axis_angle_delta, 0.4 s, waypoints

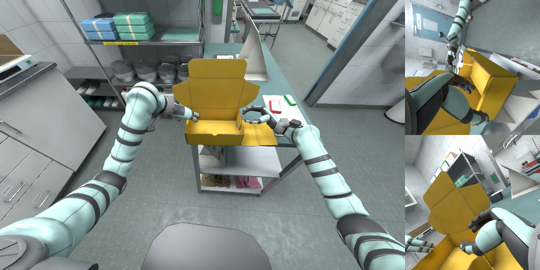R 559 -115 969, -7 99 -14, 99 9 12, 31, tips 13 18 104, 18 61 105, 3 61 105. L 530 120 954, 50 4 -86, -8 100 0, 54, tips 12 -6 105, 17 -73 106, 3 -73 106. Base. Camera 151 9 1343, 62 8 -78, 11 -99 -2

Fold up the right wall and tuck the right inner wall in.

right position: -0.1 -0.1 -0.1; gripper: 3.1; thumb: 0.0 0.0 0.0; index: 0.0 0.0 0.0; middle: 0.0 0.0 0.0
left position: -0.1 -0.1 0.2; rotation: -0.10 0.92 -0.38 0.2; gripper: 8.1; thumb: 0.1 1.6 -0.1; index: 0.0 -1.6 -0.1; middle: 0.0 -1.7 0.0
base: 0.0 0.0 0.0
